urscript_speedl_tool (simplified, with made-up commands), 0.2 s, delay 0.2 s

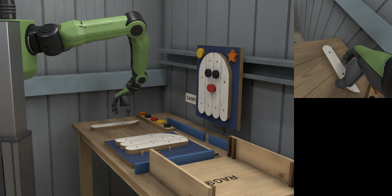R -128 403 1713, 0 100 1, -80 0 60, 61, tips 15 8 124, 24 84 125, 7 85 125, -10 40 66. Base. Camera 486, 0 19 98, 100 0 0

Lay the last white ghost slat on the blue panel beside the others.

speedl(in_tool([0.002, 0.059, -0.014, 0.01, 0.00, 0.60]), a=5)
rq_move(93)
set_thumb([0.000, 0.000, 0.000])
set_index([0.000, 0.000, 0.000])
set_middle([0.000, 0.000, 0.000])
set_ring([0.000, 0.000, 0.000])
set_base([0.000, 0.000, 0.00])
